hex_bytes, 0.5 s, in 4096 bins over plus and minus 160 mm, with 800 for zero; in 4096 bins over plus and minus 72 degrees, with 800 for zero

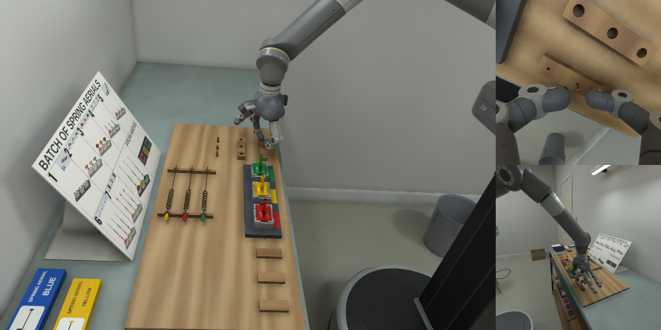R 103 658 996, 0 100 0, -49 0 87, 15, tips 0 -20 158, 30 125 157, 0 17 160, -30 124 157. Base. Camera 708, 5 60 80, 100 -8 0

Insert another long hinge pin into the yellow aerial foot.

805805853800800800F548008437FF8008008008007AB7FF800800800800800800
